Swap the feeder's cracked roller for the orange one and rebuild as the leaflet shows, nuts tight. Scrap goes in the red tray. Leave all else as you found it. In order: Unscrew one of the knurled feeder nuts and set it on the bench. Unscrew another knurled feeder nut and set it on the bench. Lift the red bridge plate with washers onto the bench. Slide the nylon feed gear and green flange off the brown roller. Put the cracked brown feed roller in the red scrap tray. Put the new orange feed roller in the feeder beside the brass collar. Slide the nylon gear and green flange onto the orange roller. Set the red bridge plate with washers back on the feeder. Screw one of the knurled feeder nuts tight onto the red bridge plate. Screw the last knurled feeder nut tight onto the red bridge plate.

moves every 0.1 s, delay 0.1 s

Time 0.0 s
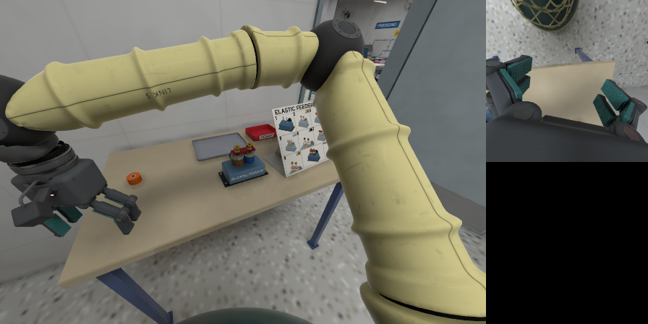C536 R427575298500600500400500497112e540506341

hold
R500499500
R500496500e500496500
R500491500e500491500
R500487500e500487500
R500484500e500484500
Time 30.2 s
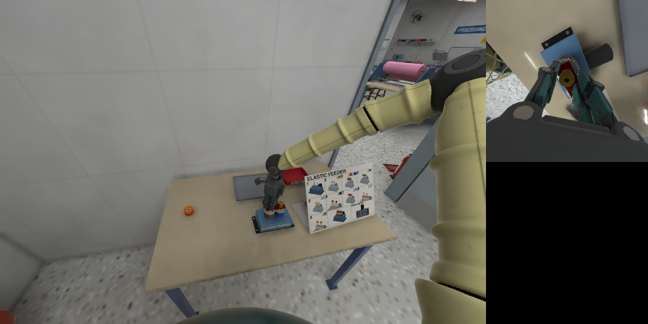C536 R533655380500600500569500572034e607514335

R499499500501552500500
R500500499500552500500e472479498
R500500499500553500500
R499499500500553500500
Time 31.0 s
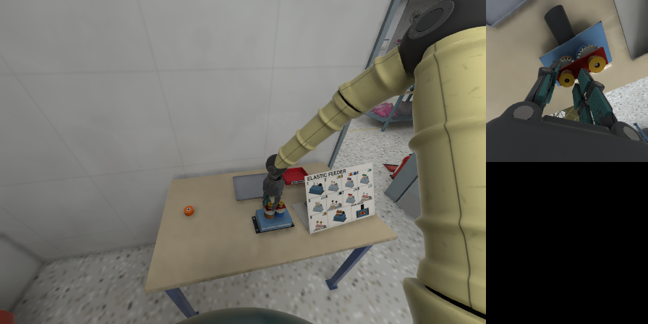C536 R533655380500600500569500428034e579497332

R499499500500552500500e460486496
R499500499500551500500
R500500500500536500500
R500499500500515500478
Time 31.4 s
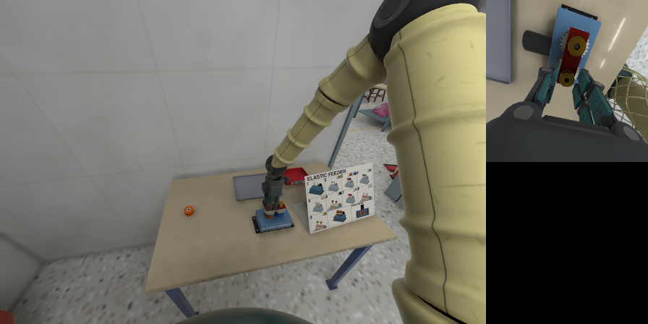C536 R533655380500600500506500400034e564492331

hold
hold
hold
hold
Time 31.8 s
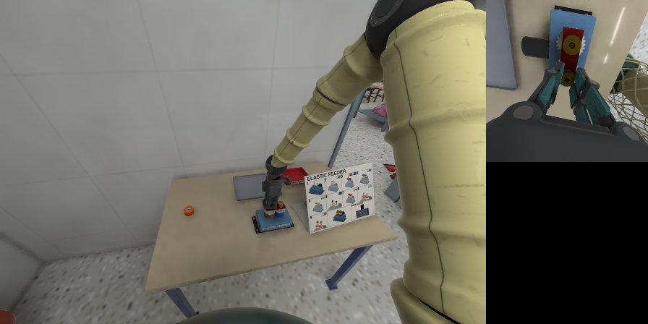C536 R533655380500600500503500400022e564492331

R500500500500484500500
R500500500500462500500
R500500500500450500500
R500500500500447500500
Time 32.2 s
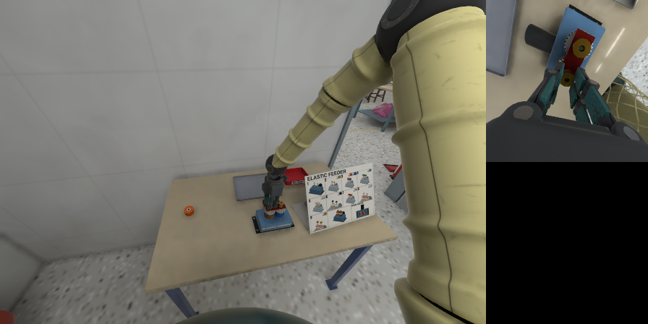C536 R533655380500600500549500413021e573495332

R500500500500448500500e539516504
R500500500499448501500
R500500500499447501500e539520504
R500500500500448500500
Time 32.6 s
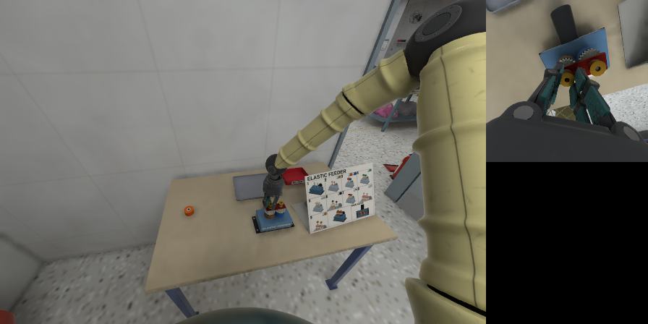C536 R533655380500600500597500475021e590502333

R499500500500448500500
R499500500499448500500
R500500500499448501500
R500500500500447501500
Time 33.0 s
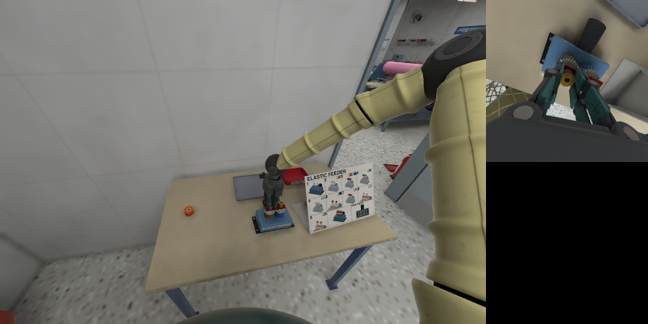C536 R533655380500600500585499552021e604511334

R500500500500447500500
R500500500499448500500e519518501
R500500500499448500500
R500500500500448500500
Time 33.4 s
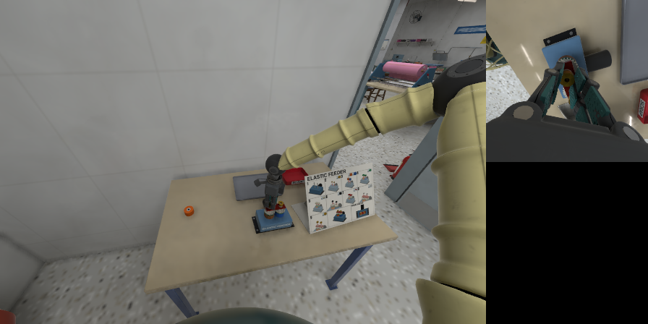C536 R533655380500600501521499598021e613520335

R500500500500448500500
R500500500499448500500
R500500500499448500500
R500500500500449500500
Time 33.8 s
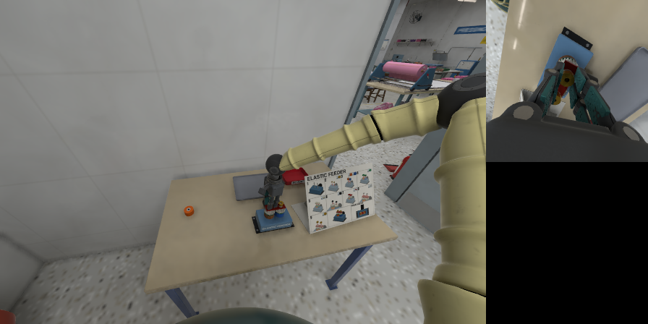C536 R533655380500600500445499584021e620527335

R500500500500450500500
R500500500500450499500
R500500500500450499500
R500500500500450499500
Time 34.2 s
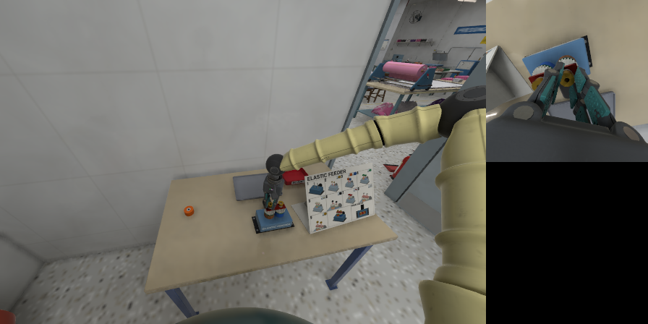C536 R533655380500600501402500522021e624532334

R500500500500450499500
R500500500500450499500
R500500500500458499500
R500500500500477499500
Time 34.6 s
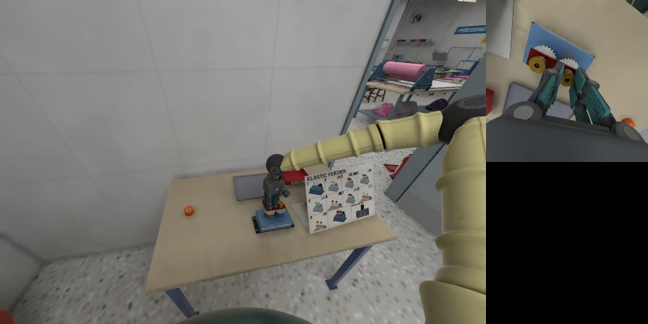C536 R533655380499600500412500452021e627536334

hold
hold
R500500500500501499512
hold
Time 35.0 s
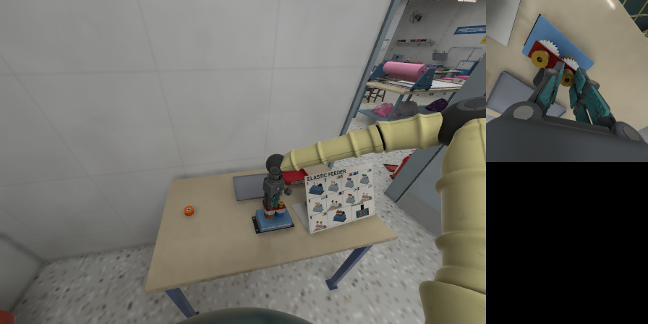C536 R533655380500600500415500447024e627536334

hold
R499500499500500500500
R499500499500501500500
R499500499500517500500
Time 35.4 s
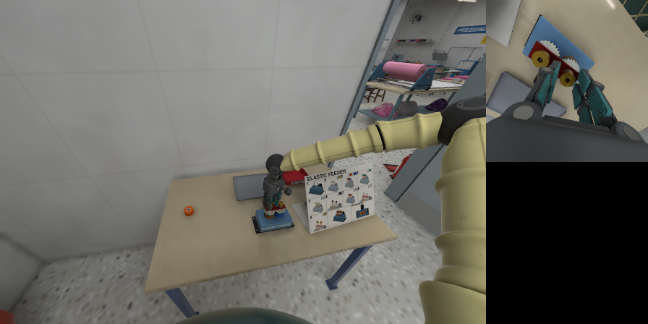C536 R533655380500600500415500448034e626536334

R499501499500538500500
R499500500500548500500
R499499500500550500500
R500500500500550500500
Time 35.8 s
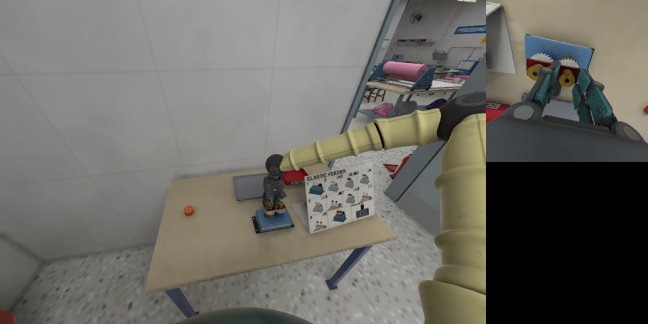C536 R533655380500600500401500511034e624532335

R500500500500550500500
R499499500500550500500
R499499500500550500500e489486500
R499500499501550500500
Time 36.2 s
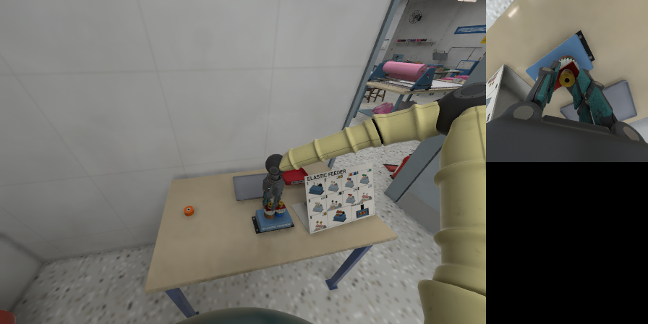C536 R533655380500600500436500577034e620528335

R500500500501551500500
R500500500500552500500
R500499500500553500500
R499499500500552500500e484483499
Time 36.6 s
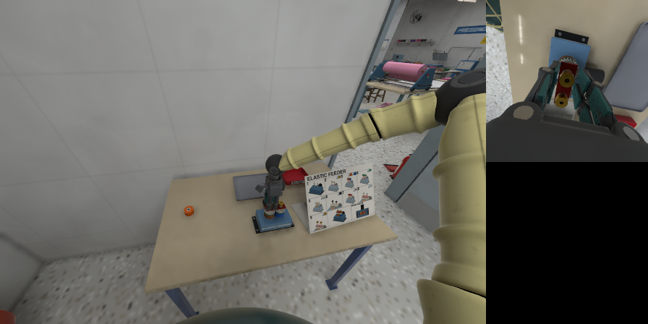C536 R533655380500600500510500599034e614521335

R499499499500552500500
R500499500500553500500
R500500500500553500500
R500500500500552500500e475479499
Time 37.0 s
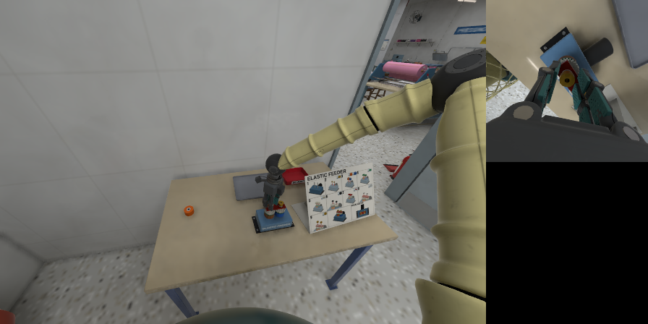C536 R533655380500600500579500561034e607514334

R500500500501552500500
R499499500501552500500
R499499499500552500500
R500499500500552500500e467480498
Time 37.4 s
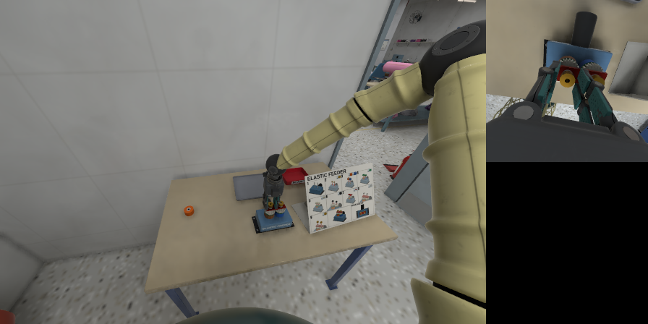C536 R533655380500600501599500486034e595505334

R500500500500553500500
R499499499500552500500
R499499499500552499500e460482496
R500500500500552499500
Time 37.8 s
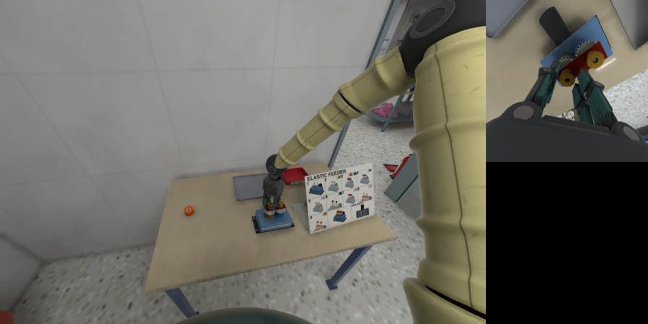C536 R533655380500600501558500419034e578497332

R500500500500552500500e460486496
R500500500500542500500
R500499500500521500500
R500499500500505500478
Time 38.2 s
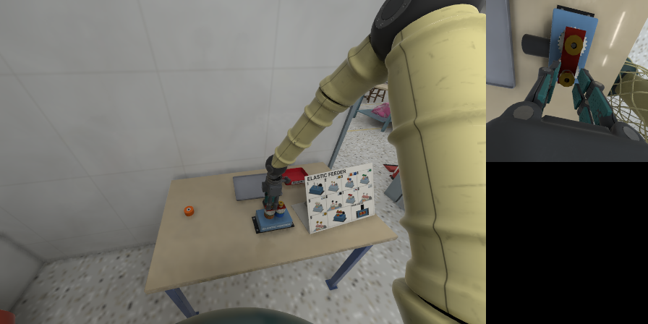C536 R533655380500600500503500400034e566493331

hold
hold
hold
R499500500500490500500
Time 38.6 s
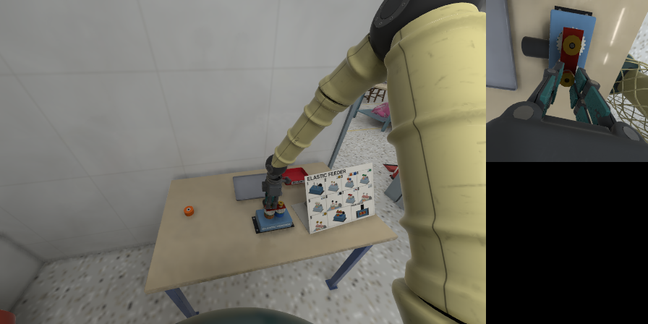C536 R533655380500600500503500400022e566493331

R499500500500469500500
R500500500500453500500
R500500500500447501500
R500500500499447501500e542517504
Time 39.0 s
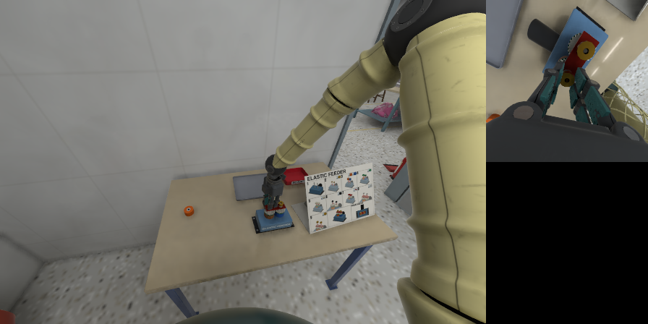C536 R533655380501600501560500420022e579497332

R499500500499447500500
R499500500500448500500
R499500500500448501500
R499500500499447501500
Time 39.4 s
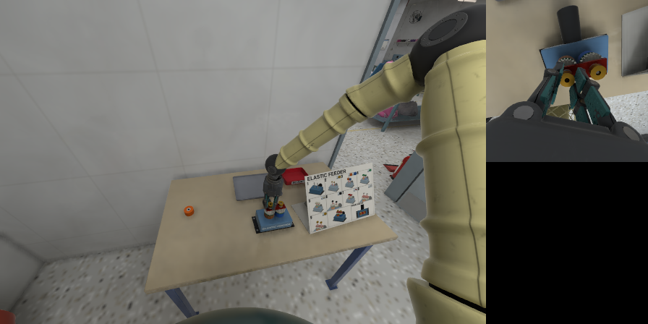C536 R533655380501600501599499488022e595505334

R499500500499447501500
R499500500500448501500e527520501
R499500500500448501500
R499500500500448500500
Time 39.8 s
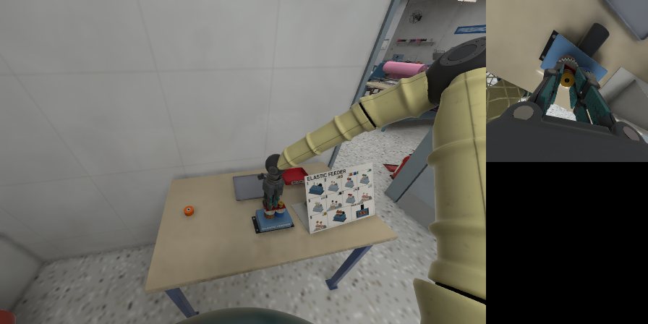C536 R533655380500600501577499564022e607514335

R499500500500447500500
R499500500499448500500
R499500500499448500500
R499500500499447500500
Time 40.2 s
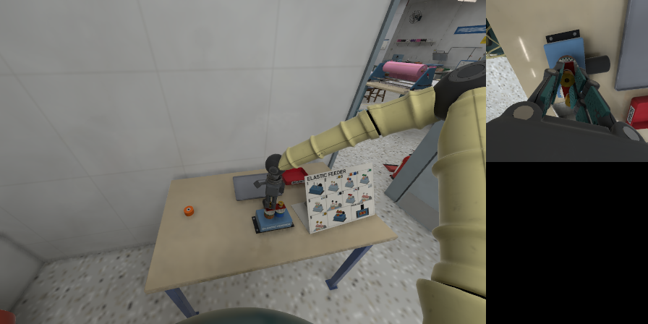C536 R533655380501600501508499600022e615522335

R499500500499447500500
R499500500499448500500
R499500500499450500500
R499500499500450500500
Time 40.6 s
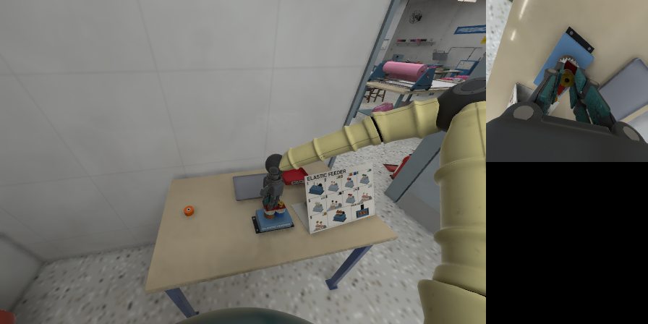C536 R533655380500600501434500575022e621528335

R500499499500450500500
R500499500499450500500
R499499499499450500500
R499498499500450500500
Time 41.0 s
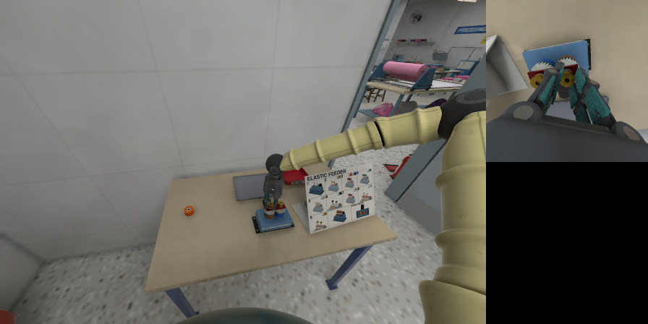C536 R533654380500600500400500509022e625533334

R500499499500450500500
R500499500500453500500
R499499500500471500500
hold
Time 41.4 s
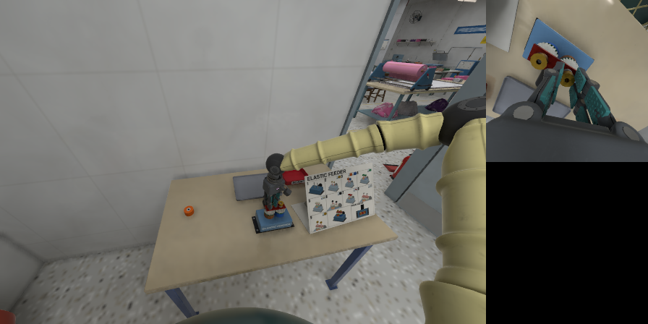C536 R533654380500600500415500448022e627536334

hold
hold
R500494500
R500489500500501500500
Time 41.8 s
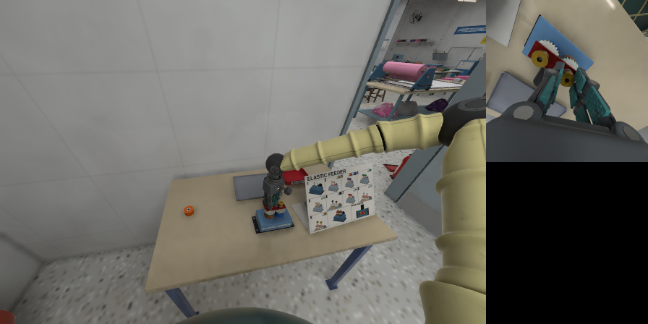C536 R533653380500600500415500447022e627536334

R496488499500507500500
R491491498500515500500
R484497497500528500500
R478503496500540500500
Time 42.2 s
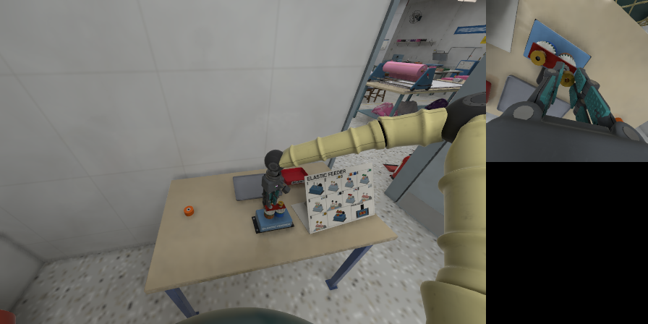C536 R529650379500600500405500470022e624533335

R474507495500544500500
R472510494500544500500
R472513494500544500500e465491515
R472517494500544500500
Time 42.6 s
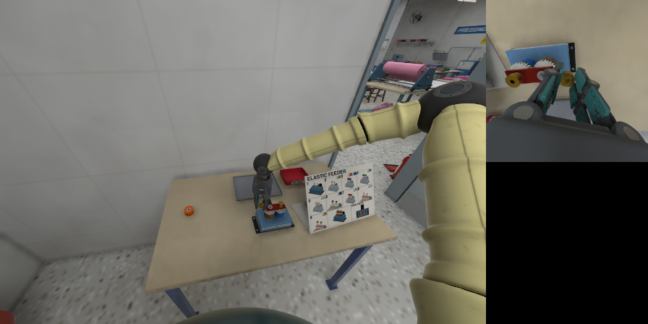C536 R518654377500600500407500536022e610529341

R473519494500544501500
R475523495501544501500
R478525495501545500500
R481528496500546500500
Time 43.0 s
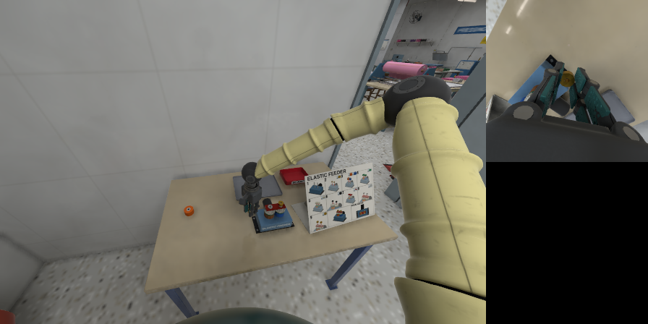C536 R507664375501600500450500587022e594528348

R484530497500546501500
R488532497501546501500e467507512
R492533498501546500500e467506511
R494530498501538500500e473509509
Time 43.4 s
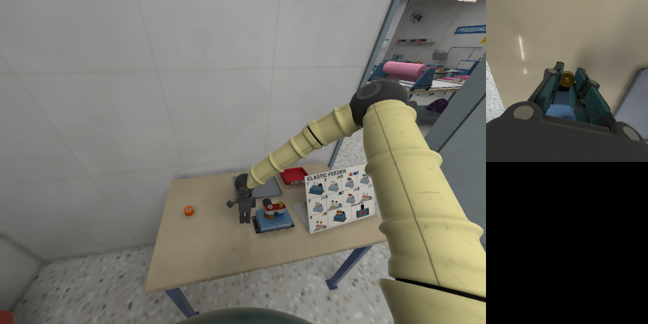C536 R501679374500600500519500598022e579532354

R497525499500526500500e482510507
R499519500500514501500
R500513500
R500510499
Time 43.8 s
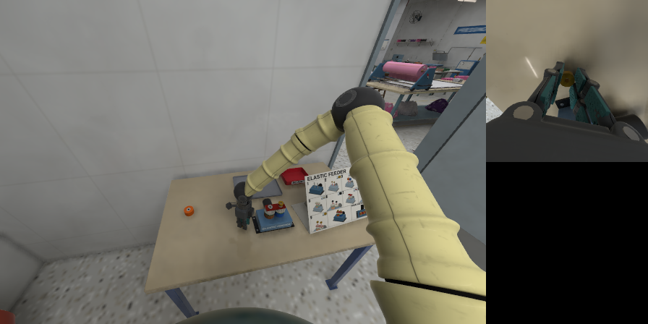C536 R500688373500600500543500590022e574537356

R500507500
R500504500
hold
hold
R500501500500500500511
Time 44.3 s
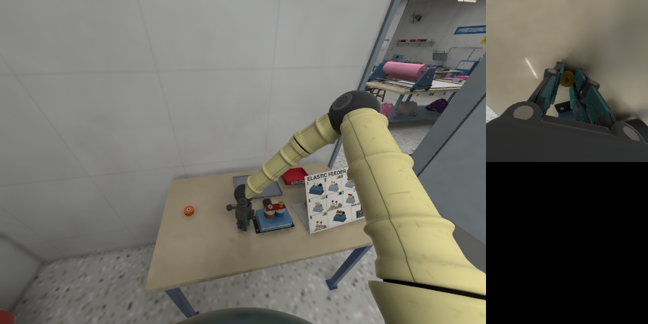C536 R500690374500600500543500590022e573538357

hold
hold
hold
R500497499
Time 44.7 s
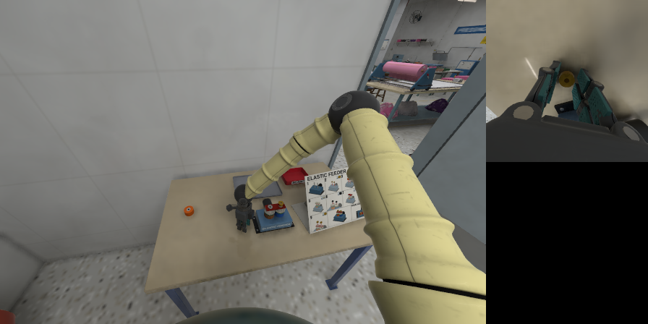C536 R500690374500600500543500590033e573538357

R500491499
R500483500500502500505
R500474501500509499500
R502467500500518499500
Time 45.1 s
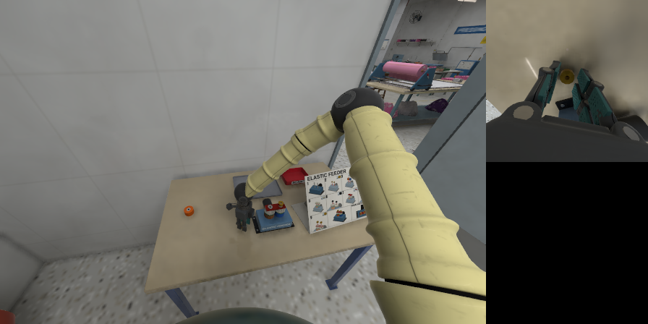C536 R500685374500600500546500589038e575533355

R505460501500532500500
R510456502500544500500e508460480
R516457503500552500500e507457476
R521459504500555500500e508458474
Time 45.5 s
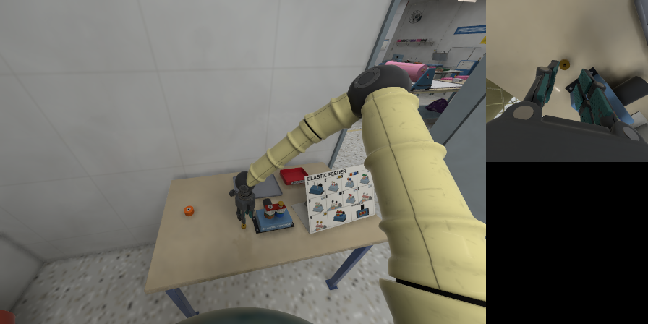C536 R504667374500600501585500553038e578516346

R527463505500556500500e509461473
R533469507500556500500e509464473
R539476508499555500500e507469475
R542481508499555500500e505472476
